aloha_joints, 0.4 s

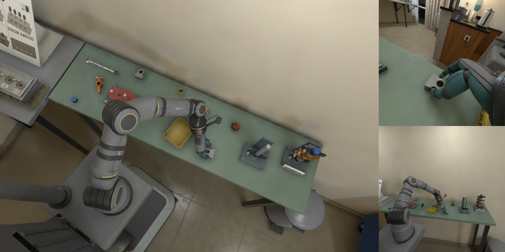R joints -23 50 -42 95 -10 67 166, 420 -198 23, 14 -48 -87, -96 -29 0, 20, tips 13 17 104, 13 62 106, 6 37 62. Torso joints 532. Base. Camera 138 -218 1084, 29 13 -95, 58 -81 6
[-0.410, 0.872, -0.739, 1.660, -0.178, 1.174, 2.895, 0.25, 0.013, 0.017, 0.104, 0.013, 0.062, 0.106, 0.006, 0.037, 0.062, 0.532, 0.000, 0.000, 0.000]

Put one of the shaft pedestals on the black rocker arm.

[-0.421, 0.899, -0.757, 1.658, -0.150, 1.157, 2.882, 0.14, 0.013, 0.022, 0.104, 0.013, 0.053, 0.106, 0.006, 0.037, 0.062, 0.532, 0.000, 0.000, 0.000]
